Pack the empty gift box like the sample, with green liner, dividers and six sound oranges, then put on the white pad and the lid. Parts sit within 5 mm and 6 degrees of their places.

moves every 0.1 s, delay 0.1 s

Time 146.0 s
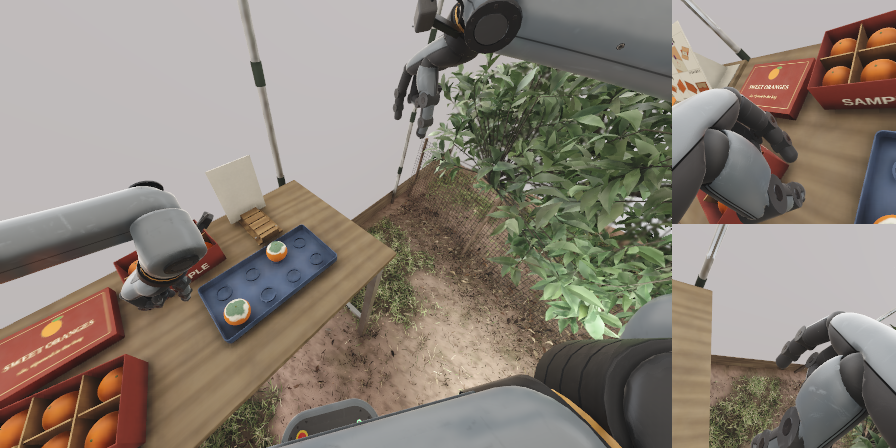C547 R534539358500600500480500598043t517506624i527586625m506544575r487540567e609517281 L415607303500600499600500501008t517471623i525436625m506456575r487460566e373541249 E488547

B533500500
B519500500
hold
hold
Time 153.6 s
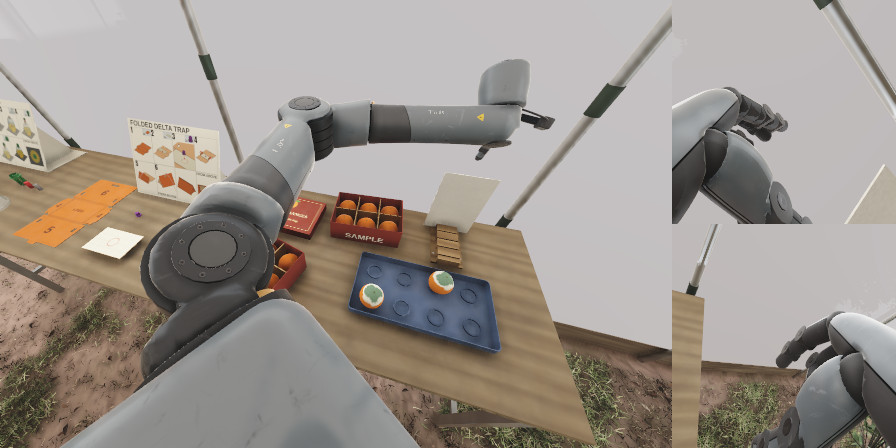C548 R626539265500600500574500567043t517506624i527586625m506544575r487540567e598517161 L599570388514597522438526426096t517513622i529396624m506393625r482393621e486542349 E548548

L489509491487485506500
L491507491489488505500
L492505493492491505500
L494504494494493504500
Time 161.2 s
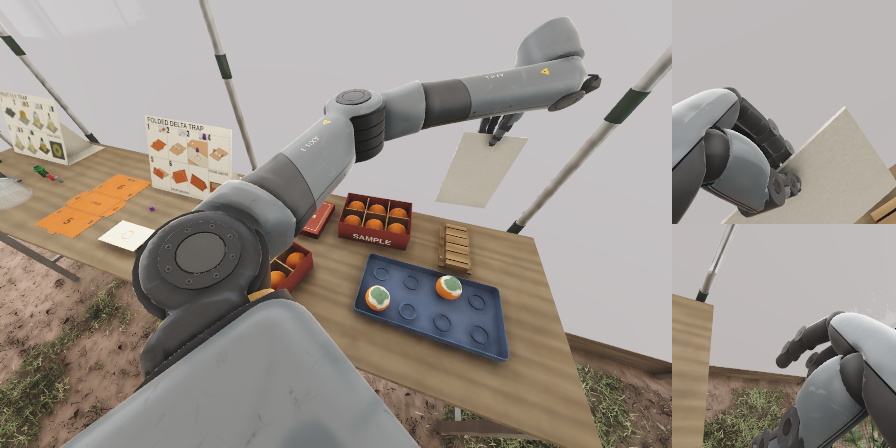C548 R626540265500600500574500567043t517506624i527586625m506544575r487540567e598517161 L601568389498600498462497407000t517462623i524447624m506449624r487452621e506537341 E548548

B500500552
L499500500 B500500559
B500500565
R499499500 B500500570
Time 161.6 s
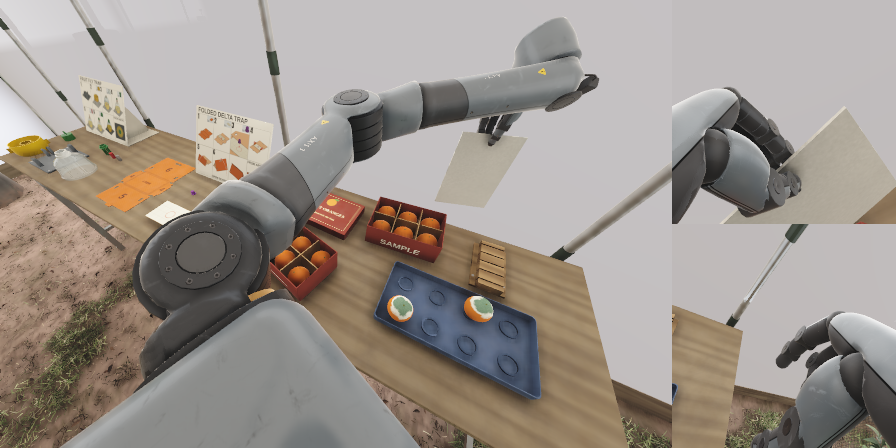C548 R626540265500600500574500567043t517506624i527586625m506544575r487540567e597517158 L601568389499600498462497407000t517462623i524447624m506449624r487452621e508537341 E548548

L498500501 B500500575
B500500579
R499500501 B500500581
L499499500 B500500582
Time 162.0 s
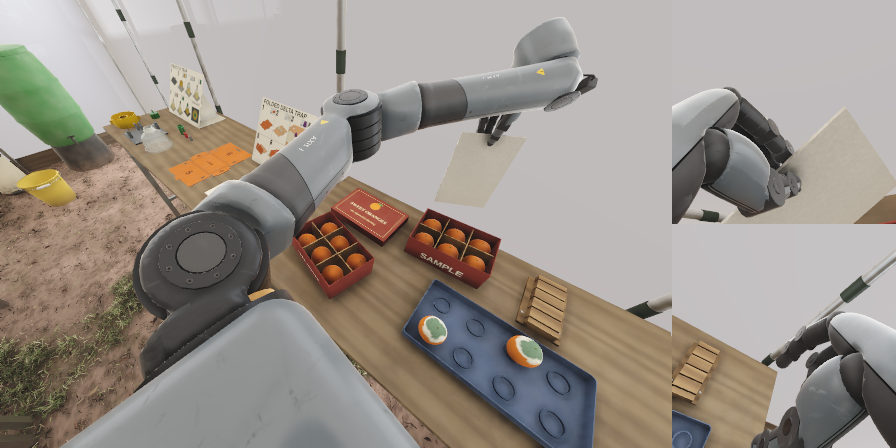C548 R626540265500600500574500567043t517506624i527586625m506544575r487540567e598517161 L600568389499600498462497407000t517462623i524447624m506449624r487452621e505537341 E548548

B500500582
B500500582
B500500579
B500500576
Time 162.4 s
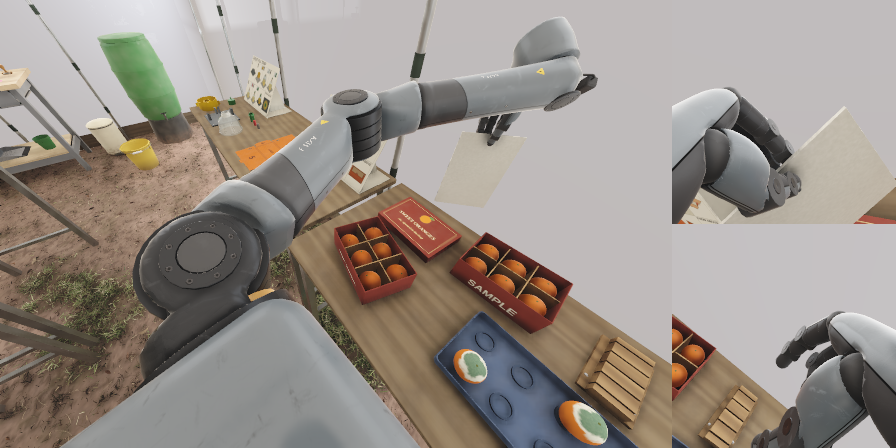C548 R626540265500600500574500567043t517506624i527586625m506544575r487540567e597517158 L600568389499600497462497407000t517462623i524447624m506449624r487452621e508537341 E548548

B500500572
B500500567
B500500560
L501499498 B500500553
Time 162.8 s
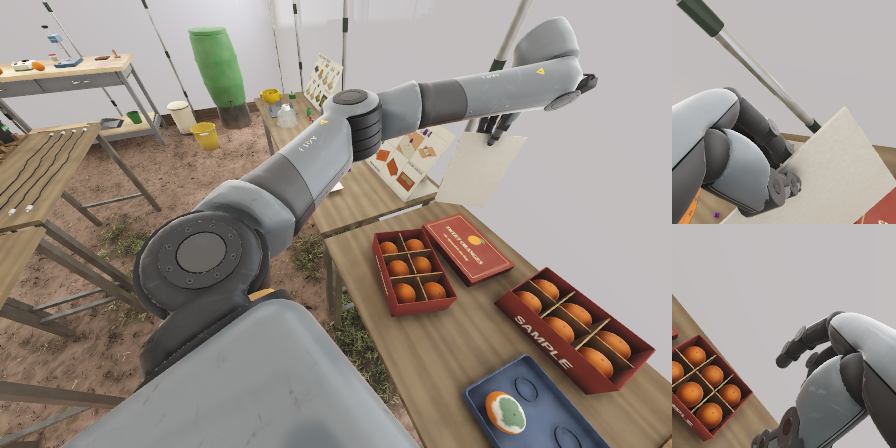C548 R626540265500600500574500567043t517506624i527586625m506544575r487540567e597517158 L600568389499600497462497408000t517462623i524447624m506449624r487452621e508537341 E548548

B500500546
R500500498 B500500538
B500500530
L501500499i499509497m500506497 B500500520
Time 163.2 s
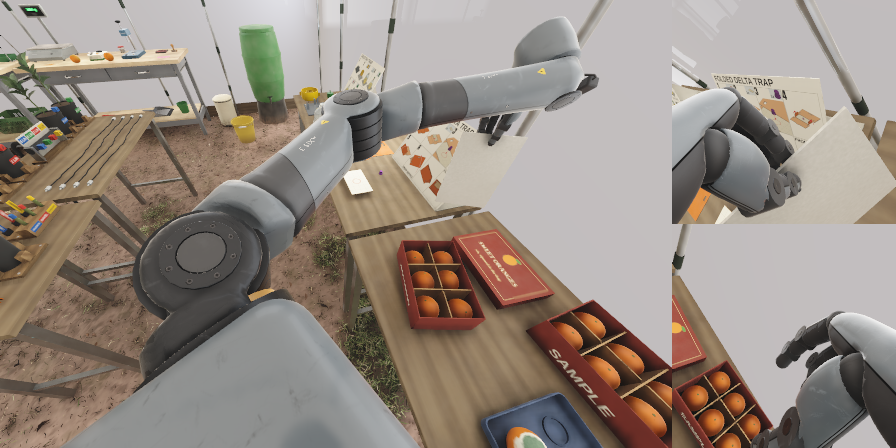C548 R626540265500600500574500567043t517506624i527586625m506544575r487540567e598517160 L601568389499600497462497407000t517462623i524447624m506449624r487452621e507537341 E548548

R501499498 B500500511
L502499498
R501500498
hold
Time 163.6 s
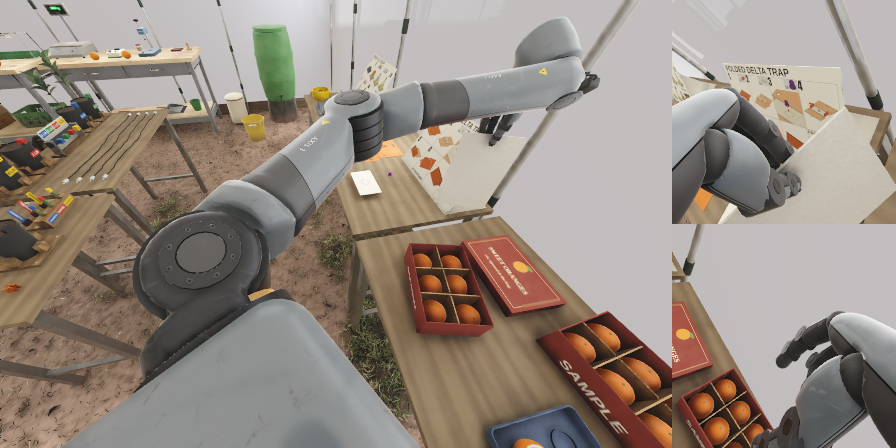C548 R626540265500600500574500567043t517506624i527586625m506544575r487540567e599517161 L601568389499600497462497408000t517462623i524447625m506450624r487453621e506537341 E548548

hold
hold
L499499495501503502500
L498499488501507505500
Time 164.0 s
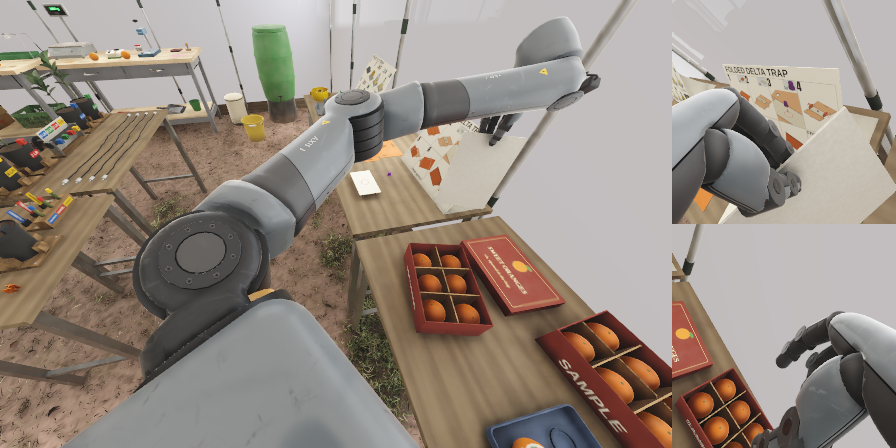C548 R626540265500600500574500567043t517506624i527586625m506544575r487540567e598517161 L601568389499600498462497408000t517462623i524447625m506450624r487453621e506537341 E548548

L497498482502511508500
L496498478502513510500
L495499476502513511500
L494501475502514512500
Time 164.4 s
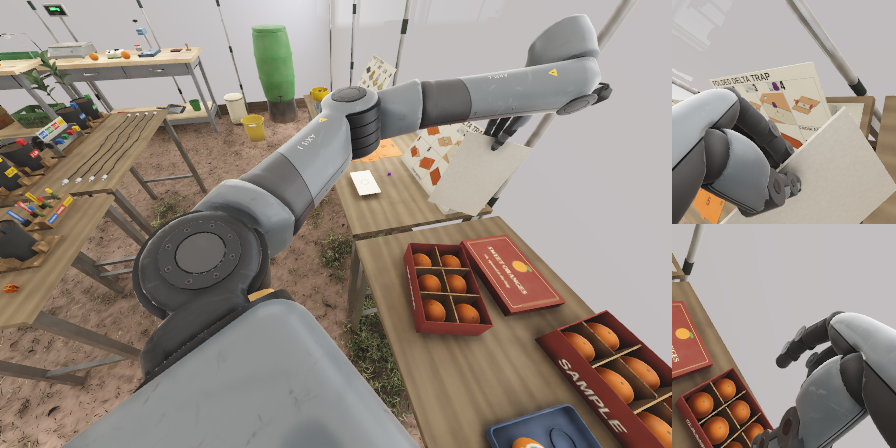C548 R626540265500600500574500567043t517506624i527586625m506544575r487540567e598517161 L599567381486599502447494415000t517462623i524447625m506450624r487453621e504536342 E548548

L493502475502514512500
L494502475503514512500
L494502476503514512500
L494502475502515511500
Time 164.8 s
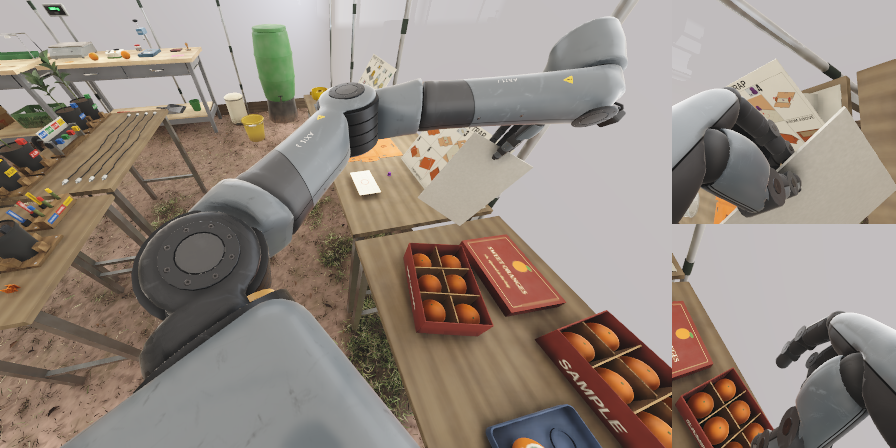C548 R626540265500600500574500567043t517506624i527586625m506544575r487540567e598517161 L596568370470595511432487428000t517462623i524447625m506450624r487453621e504535342 E548548

L494503475502514511500
L494504475502514512500e502494498
L494504475502514512500
L494504475502514511500
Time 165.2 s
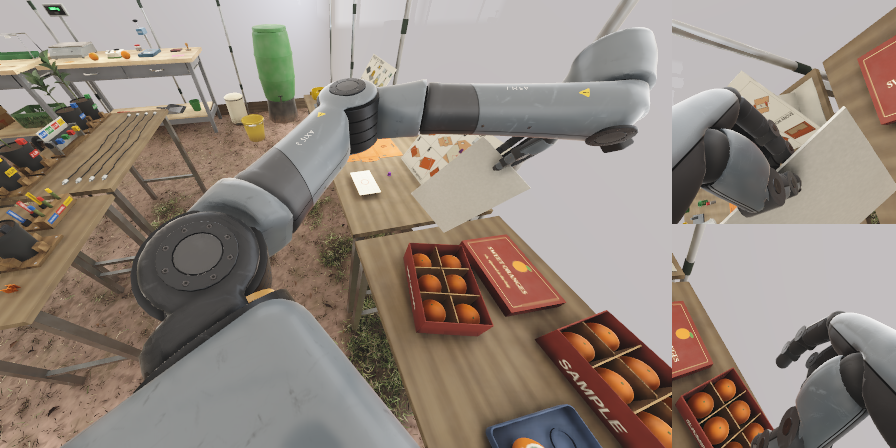C548 R626540265500600500574500567043t517506624i527586625m506544575r487540567e598517161 L593569361459589521422478441000t517462623i524447625m506450624r487453621e504534342 E548548

L493506475502514511500
L493507476503514511500
L493508476503514512500
L494508475502514512500
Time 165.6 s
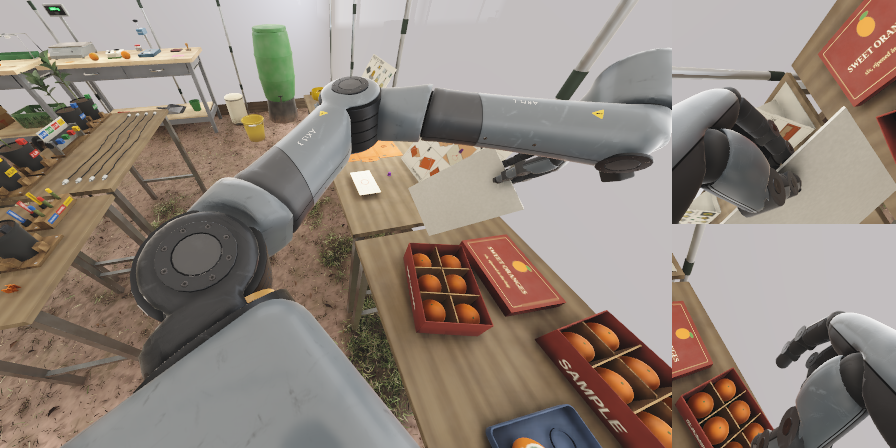C548 R626540265500600500574500567043t517506624i527586625m506544575r487540567e598517161 L590571351451580534416466458000t517462623i524447625m506450624r487453621e504533341 E548548

L494508475502514511500
L494510476502514511500
L493511477502514512500
L493511477502514512500
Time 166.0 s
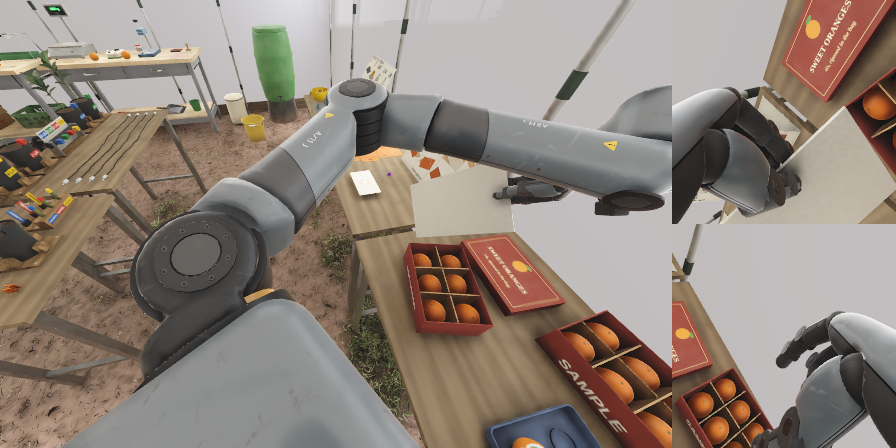C548 R626540265500600500574500567043t517506624i527586625m506544575r487540567e598517161 L587575340447570548415453475000t517462623i524447625m506450624r487453621e506534340 E548548

L493512477503514511500e506498496
L493513478503514511500
L494513478502514511500e508497494
L493514478502514512500e509491492
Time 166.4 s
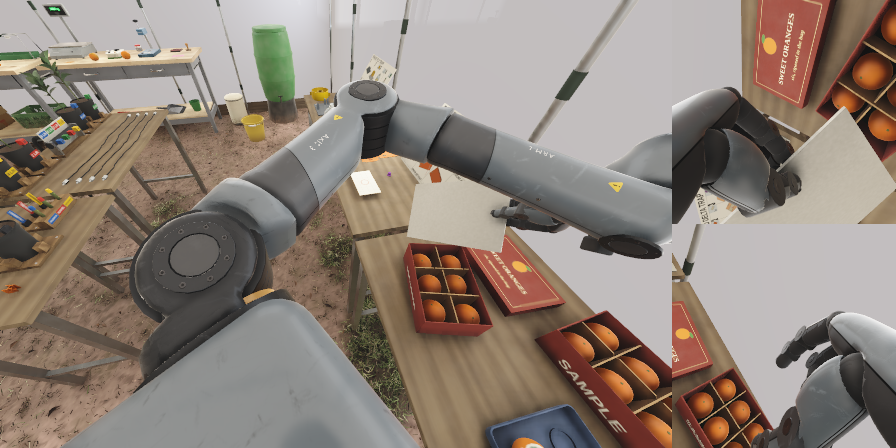C548 R626540265500600500574500567043t517506624i527586625m506544575r487540567e598517161 L584580330449557564422438492000t517462623i524447625m506450624r487453621e509534338 E548548

L493515479502514512500e509492492
L493516479502514511500
L493516480502514511500
L493517481503514511500
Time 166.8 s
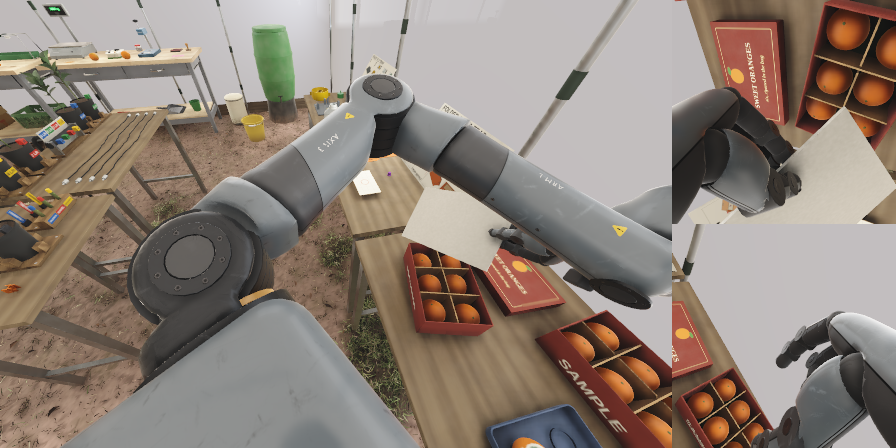C548 R626540265500600500574500567043t517506624i527586625m506544575r487540567e598517161 L581586321455546577434425506000t517462623i524447625m506450624r487453621e513531335 E548548

L494518481503514511500i499510496r500501500e511496490
L494518481502514511500e512492488
L493517482502514511500e511496489
L493519483502514511500
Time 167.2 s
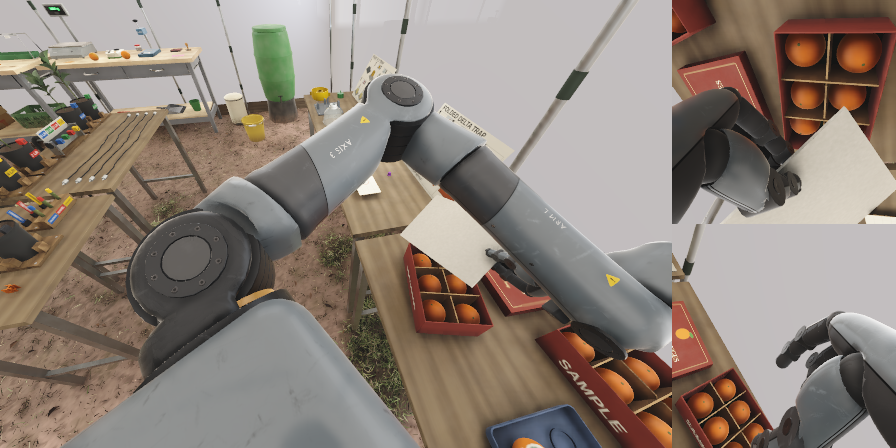C548 R626540265500600500574500567043t517506624i527586625m506544575r487540567e598517161 L578594313466535587450415515000t517462623i524447624m506450624r487452621e518531331 E548548

L493519484503514511500r500503499
L494520485503514511500
L494520485502514512500
L494520485502514512500
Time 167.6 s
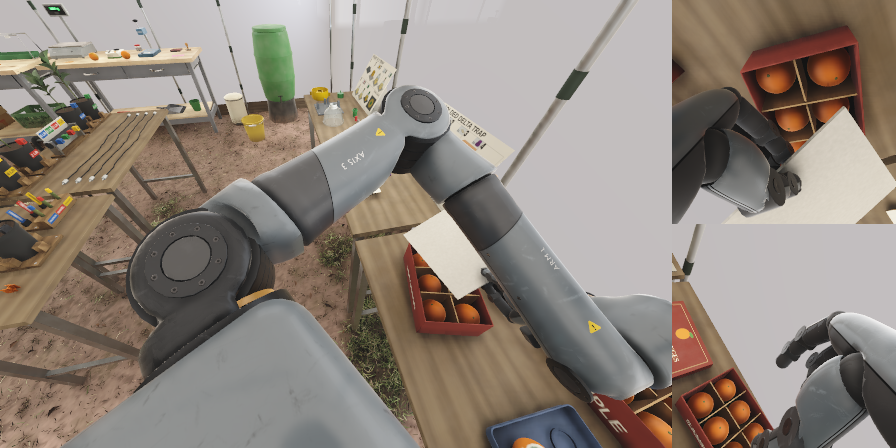C548 R626540265500600500574500567043t517506624i527586625m506544575r487540567e598517161 L576602306481527594469407520000t517463623i524447624m506450624r487453621e522533327 E548548

L493521485502514511500
L493521485502514511500
L493521486502514511500
L493520488502513510500
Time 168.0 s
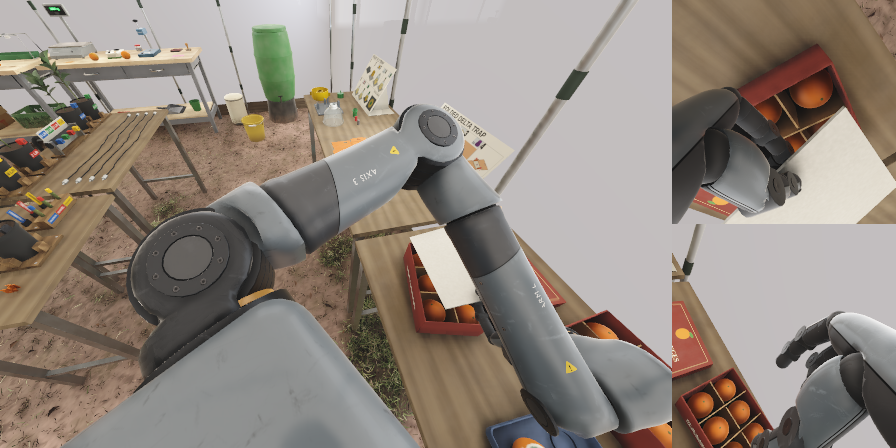C548 R626540265500600500574500567043t517506624i527586625m506544575r487540567e598517161 L574611300497522598490403521000t517463623i524447624m506450624r487453621e527537322 E548548

L494516490502510508500
L496511493501507505500
L498506497
L499502499500501501500
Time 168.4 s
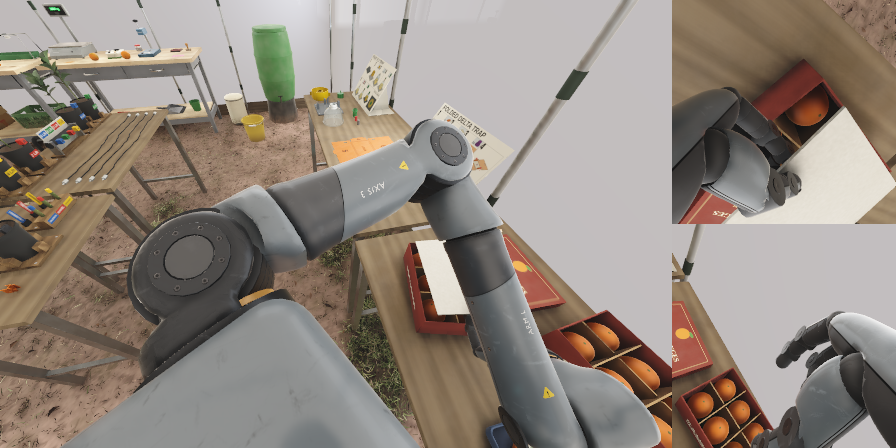C548 R626540265500600500574500567043t517506624i527586625m506544575r487540567e598517161 L572617296508519598503402519000t517463623i524447624m506450624r487453621e530540319 E548548

hold
hold
L501501501499501503500
L501503501499501506500
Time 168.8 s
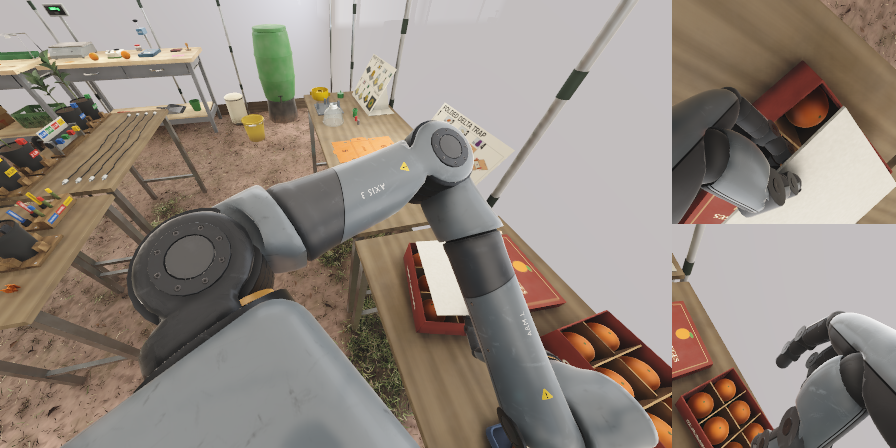C548 R626540265500600500574500567043t517506624i527586625m506544575r487540567e598517161 L572617296509520598504402519000t517463623i524447624m506450624r487453621e530541319 E548548

L501509501499501506500
L501514501500501504500
L501517501e504507495
L500517501e503507495
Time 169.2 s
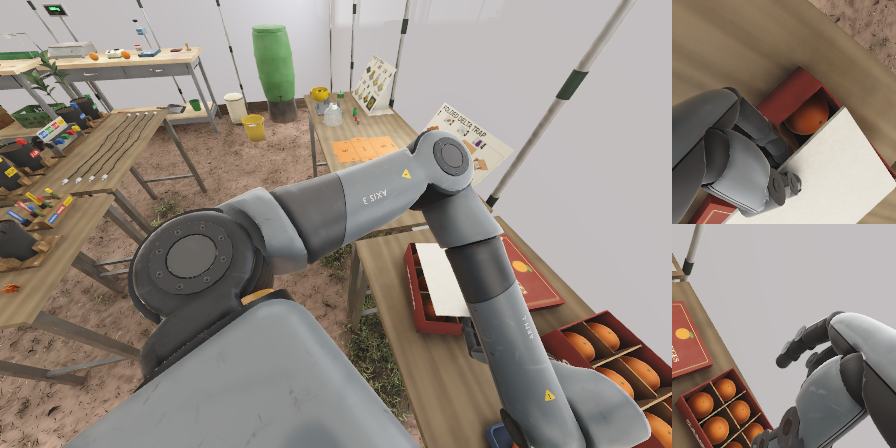C548 R626540265500600500574500567043t517506624i527586625m506544575r487540567e598517161 L573622297509521597512403520000t517463623i524447624m506450624r487453621e531543318 E548548

L500511502499499500500e502506498
L499506503499497500500
L500503504500497501500
L500501503500498502500
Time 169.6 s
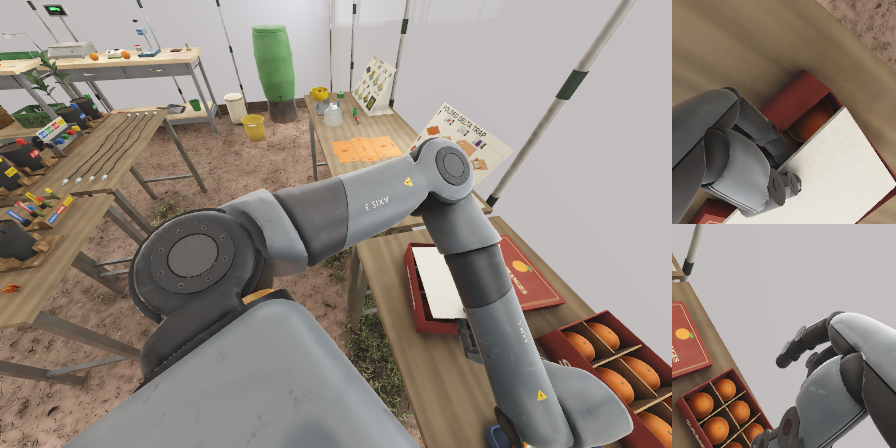C548 R626539265500600500574500567043t517506624i527586625m506544575r487540567e598517161 L573627298506522597512403521000t517463623i524447624m506450624r487453621e531545316 E548548

L500501502500499502500
L500502502500501503500
L500503503500501504500
L500502503500501504500
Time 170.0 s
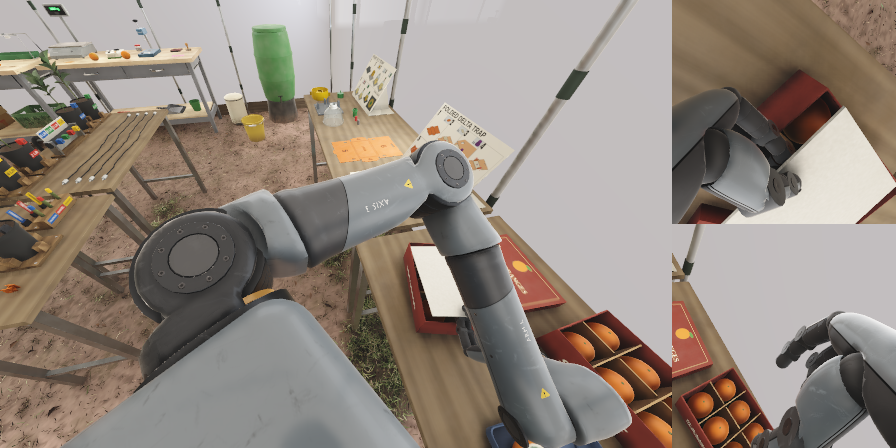C548 R626540265500600500574500567043t517506624i527586625m506544575r487540567e598517161 L573627299505522597515403521000t517463623i524447624m506450624r487453621e531546316 E548548

L500502505501502503500
L500501506501502502500
L500500504
hold
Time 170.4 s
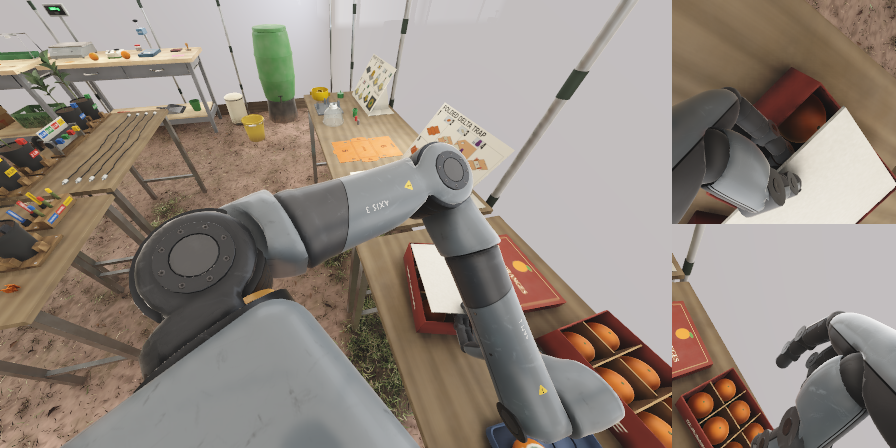C548 R626539265500600500574500567043t517506624i527586625m506544575r487540567e598517161 L573628301506521598520404520000t517463623i524447624m506450624r487453621e531547316 E548548

hold
Lt501492497i500505498m500503498r500501499
Lt500499500i500501500m500501500r500501500
Lt500501500i500499500m500499500r500499500
Lt500501500i500498500m500498500r500498500
Lt500501500i500497500m500497500r500497500
Lt500502500i500497500m500497500r500496500
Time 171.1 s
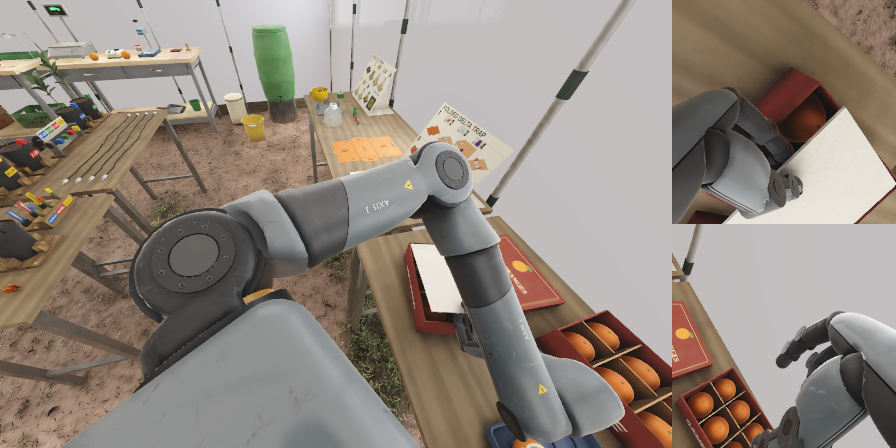C548 R626539265500600500574500567043t517506624i527586625m506544575r487540567e598517161 L573628301506521598520404519001t517465623i524445625m506448624r487452621e531547316 E548548

Lt500507500i501492500m500490500r499492500
Lt500506500m500489500r499488500
Lt500503500m500486501r499489500
Lm500486502
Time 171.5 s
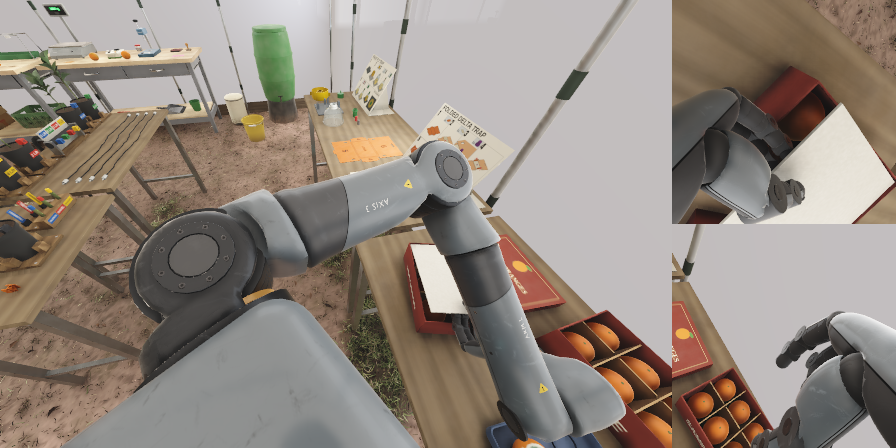C548 R626539265500600500574500567043t517506624i527586625m506544575r487540567e599517161 L573628301506521598520404520011t517470623i525439625m506445622r487444621e531546317 E548548

L499502495m500486503r500496500
L498500485m500486503r500496500
L498495475m500487504
L498485469r500499500
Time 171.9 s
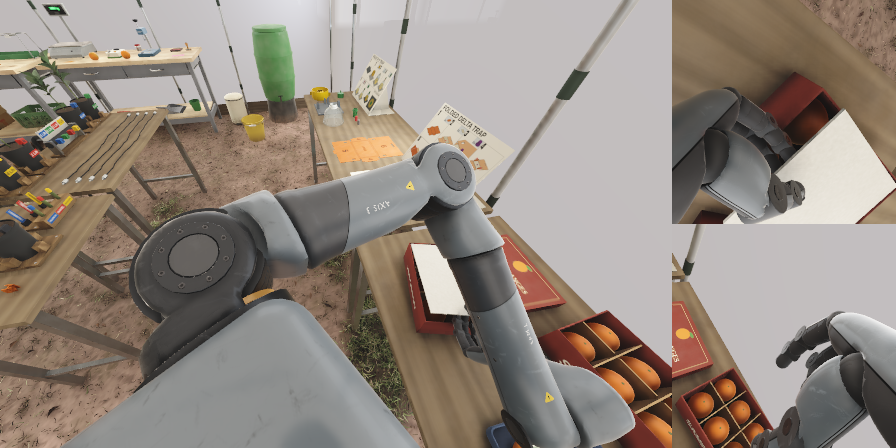C548 R626540265500600500574500567043t517506624i527586625m506544575r487540567e599517161 L572627297506522597520404520018t517470623i525437625m506434624r486436621e532547315 E548548

L498473472m500502501
L499463482m500507499r500501500e503473493
L499463492500500500500m500508499e501465495
L499470496m500505499e500470495
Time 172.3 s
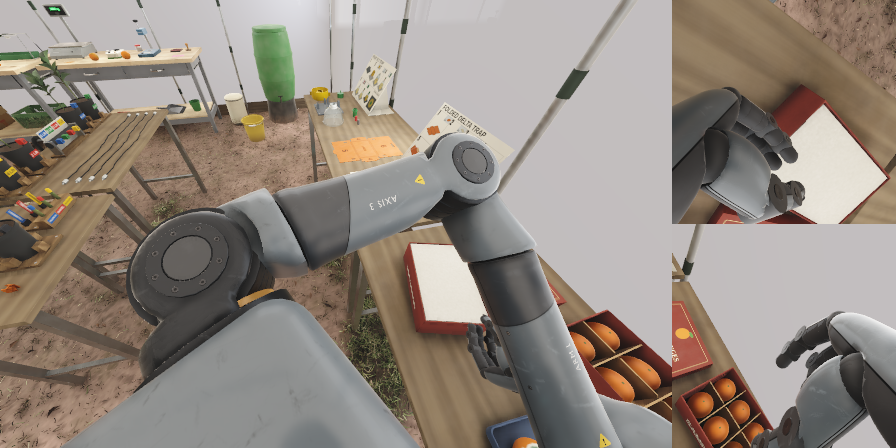C548 R626539265500600500574500567043t517506624i527586625m506544575r487540567e598517161 L572616287506521597520404520019t517470623i525437625m506432626r486436621e534541311 E548548

L500482498e499480497
L500493500
hold
hold
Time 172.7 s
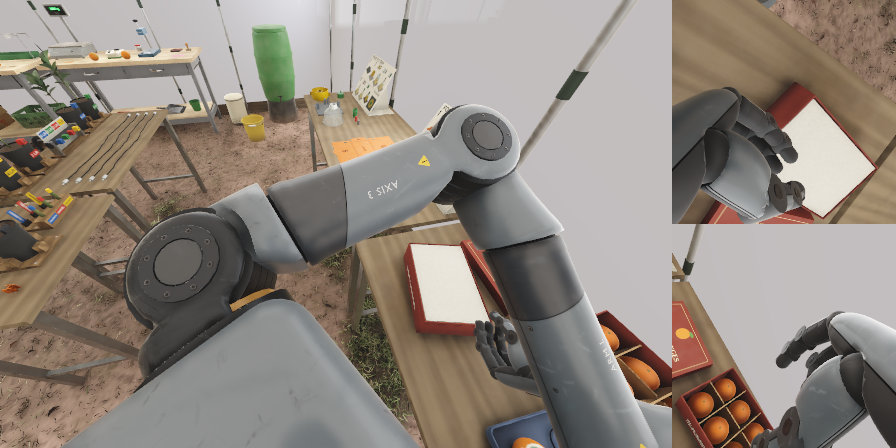C548 R626540265500600500574500567043t517506624i527586625m506544575r487540567e598517161 L572608286506521597520404520017t517470623i525437625m506437625r486437621e534533309 E548548

L500500500
Lt500501501i500498501m500501500
Lt499510502i501488502m500508494r500504498
Lt499525502i502473502m500518477r501517485
Lt500536499i503465499m500517462r501524465
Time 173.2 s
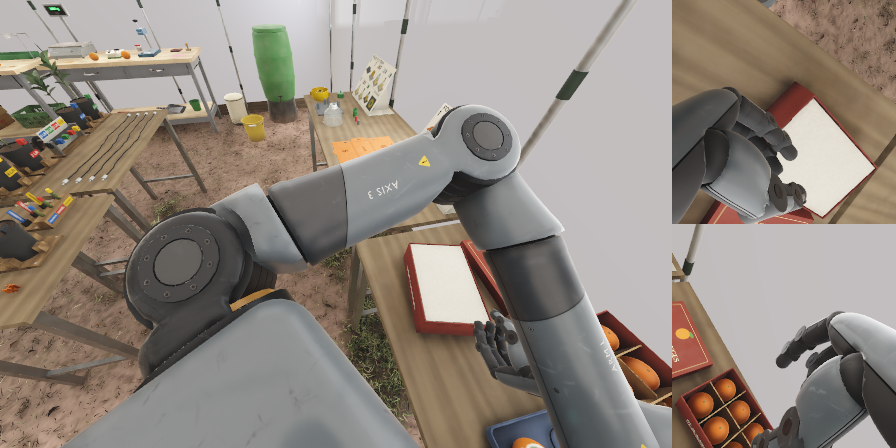C548 R626540265500600500574500567043t517506624i527586625m506544575r487540567e598517161 L572608286506521598520404520023t517475625i526430626m506442621r486439619e534533309 E548548

Lt501533497i503471497m500511463r501519456
Lm500502474r500505465
Lm500500488r500499483
Lt500503499i500498499m500500494r500500494
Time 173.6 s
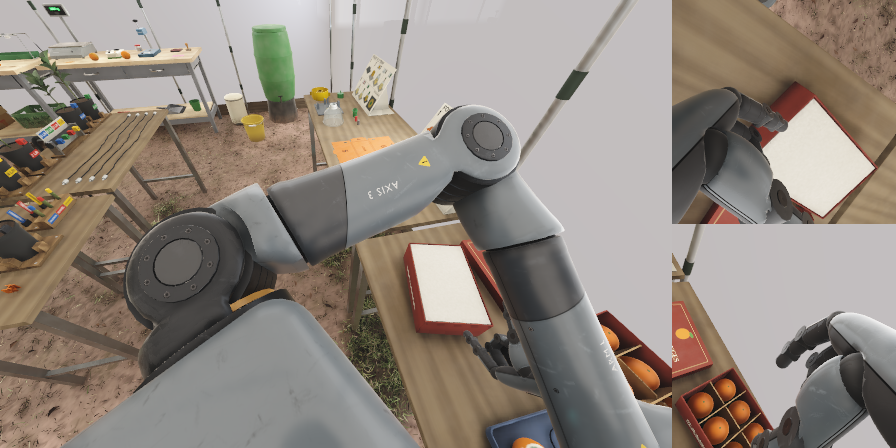C548 R626540265500600500574500567043t517506624i527586625m506544575r487540567e598517161 L572608286506521598520404520068t517511623i529396624m506456578r487460572e534533309 E548548

Lm500500498r500500496
R501505503t500497500i500503500 L501498502500498499500t500496501i500505501
R504515508 L502493504499495496500t500490502i499509501
R508527515500499500500i500503500 L505489509498492493500i499509500e495489506
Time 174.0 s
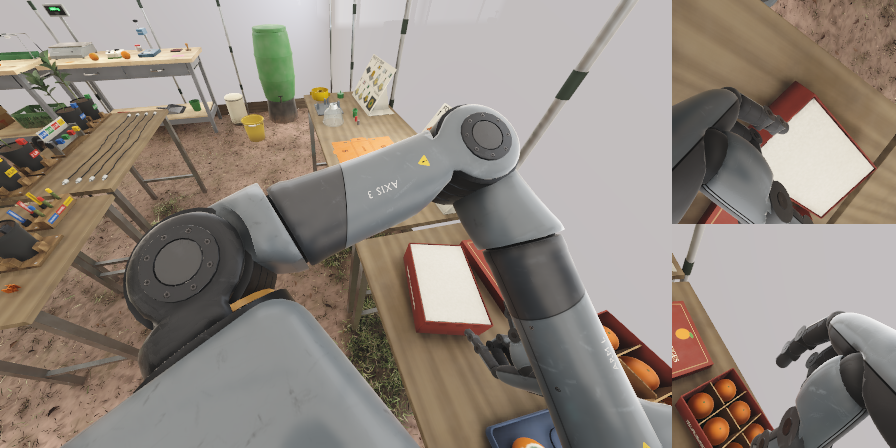C548 R627541266500600500574500567045t516505624i527588625m506544575r487540567e599517161 L572607287504521598518404520065t517510623i528402626m506456575r487460567e534533310 E548548

R511537521 L508488514498489491500t500493500i500506498e494481504
R513542524500499500500 L510488518498486489500t500496500e493482505
R514545525 L511489519498485488500t499496500i500497499e492488509
R514545525500499500500 L511492520498486489500i500501500
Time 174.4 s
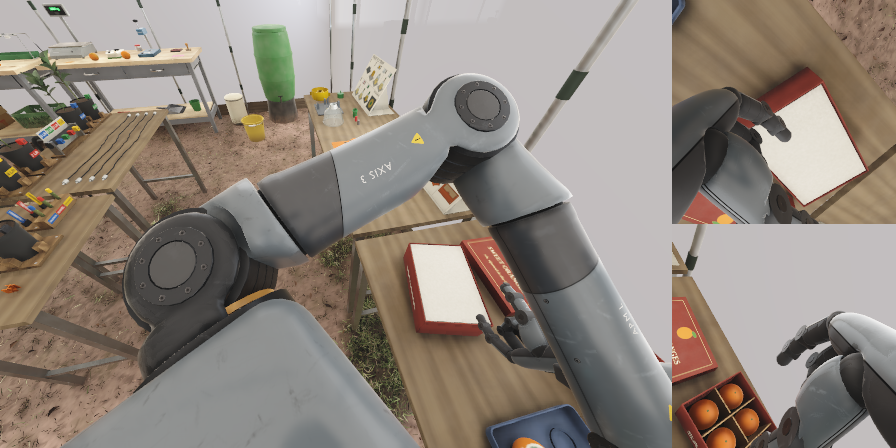C548 R631557275499600500573501568047t516503624i527590625m506544575r487540567e603520167 L575602293490525596500403525051t517501624i527410625m506456575r487460567e532526312 E548548

R513545525 L512493522498486489500t500493501i500507501m500500498r500500498
R513545525501499499500 L511495522498486488500t501500500i500501500m500500499r500500499
R514545525501499499500 L511496522498486488500t501494500i500505500m500500499r500500499
R514545524501499499500 L512496522498486488500t500501499i500497499m500500501r500500501
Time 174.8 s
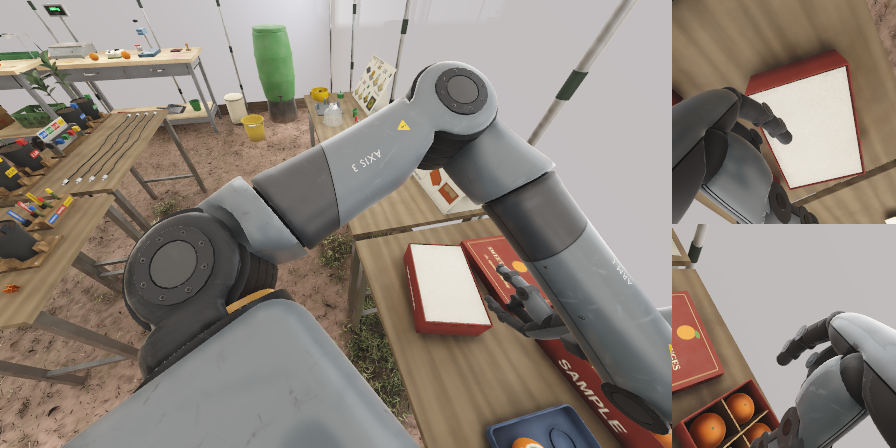C548 R637577286499600500572501569047t516503624i527590625m506544575r487540567e609526176 L580600302474531592478406525046t517497624i527413625m506456574r487460566e528525317 E548548

R514544524501499500500e509518526 L512497522498485489500
R514545524501499500500e507517526 L511498522498485489500
R514545525501499499500 L511498523498486488500i500498500
R513544525500499499500 L511499523498486488500
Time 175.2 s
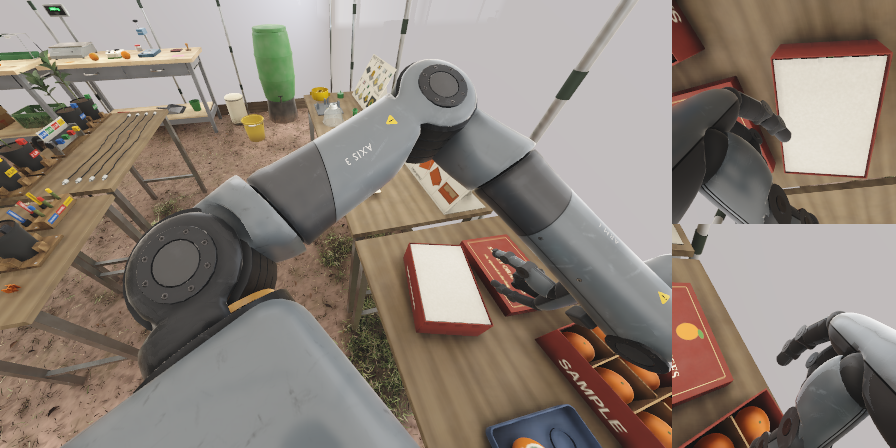C548 R643594295499600500572501570047t516503624i527590625m506544575r487540567e613534188 L584599310462538584459411521047t517497623i527411625m506456575r487460567e525525322 E548548

R513544525500499499500 L511500523498486488500
R514544525501499500500 L511501522498486489500
R514544525501499500500 L511501523498486489500
R514544524501499499500e495525533 L511502522498486488500
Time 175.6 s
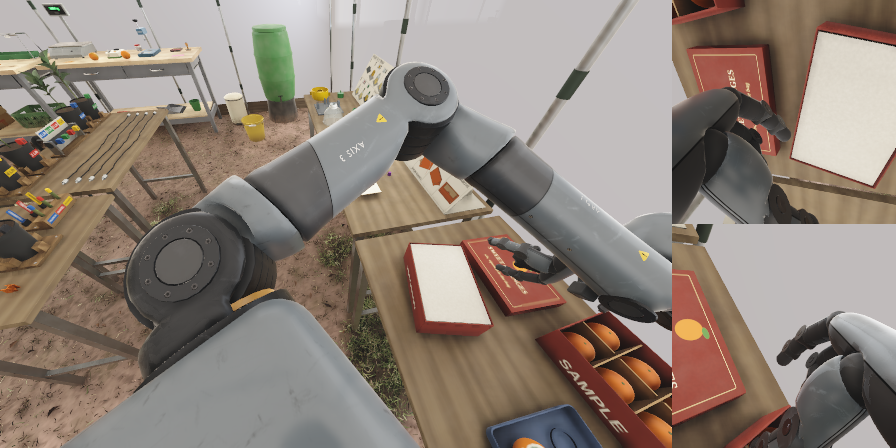C548 R649613306499600500570501571047t516503624i527590625m506544575r487540567e615545201 L589599320452548573441421513048t517497623i528410625m506456575r487460567e522527325 E548548

R513543524501499499500 L510503523498486488500
R512536521501499499500 L510503523498486488500
R509527515 L509504522498486489500
R506515510 L510504522499486488500
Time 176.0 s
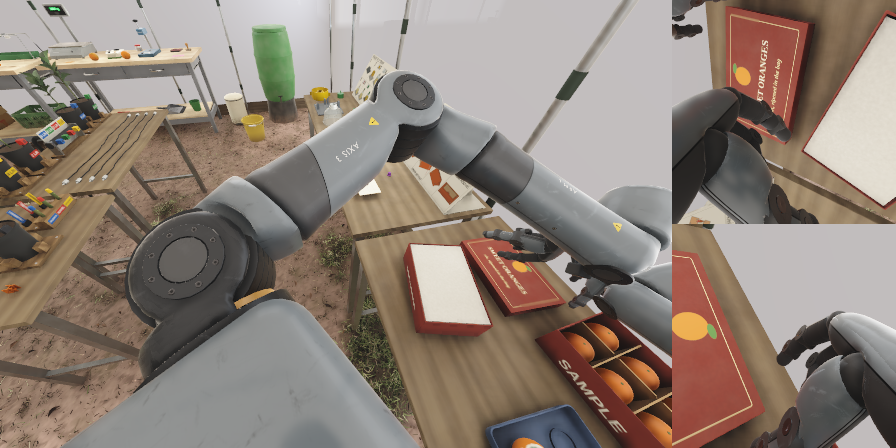C548 R655634317499600500569501572047t516503624i527590625m506544575r487540567e611557215 L594602330446561559425434499048t517497623i528410625m506456575r487460567e520529329 E548548

R503506504 L510505522499486488500
R501501500 L509506521498486489500
L509507521498486488500
L509508521498486488500
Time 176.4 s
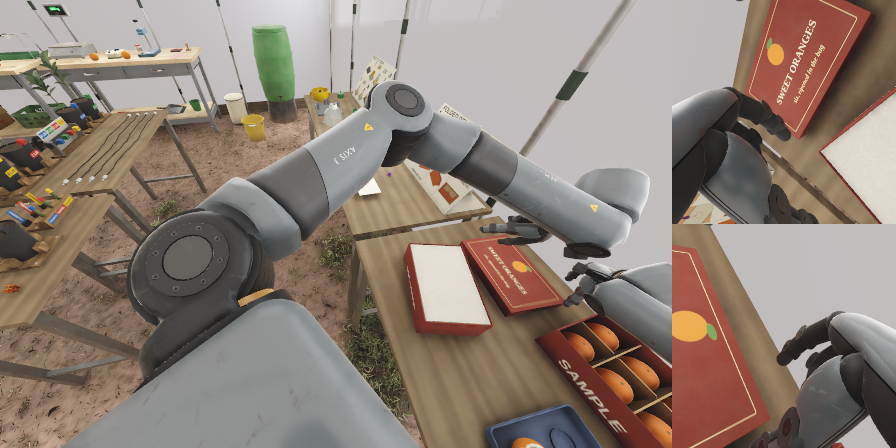C548 R656637319499600501569500572047t516503624i527590625m506544575r487540567e610560220 L598604340446571545416448483048t517497623i528410625m506456575r487460567e518533331 E548548

L509508521498486488500
L508510521498486488500
L508510520498486488500
L507511519498486489500
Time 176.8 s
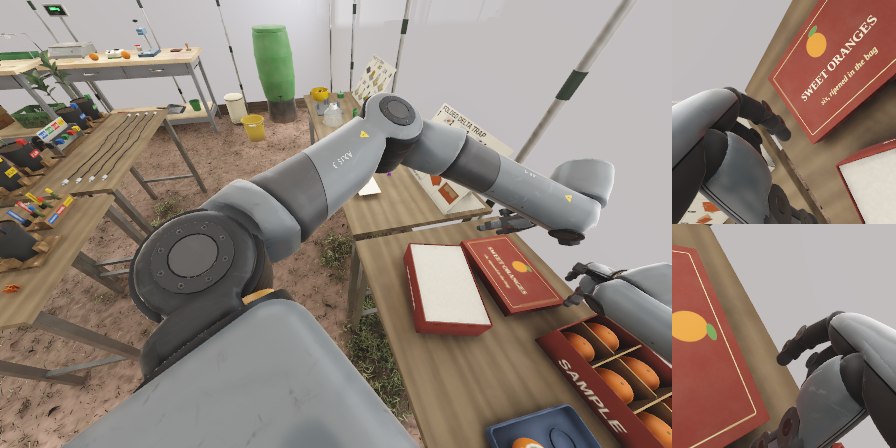C548 R656637319499600501569500572047t516503624i527590625m506544575r487540567e610560219 L602608347451581533414460468048t517497623i528410625m506456575r487460567e516537333 E548548

L507512519498486489500
L507515518498485488500
L507515517499485488500
L506516516499486488500e498509502
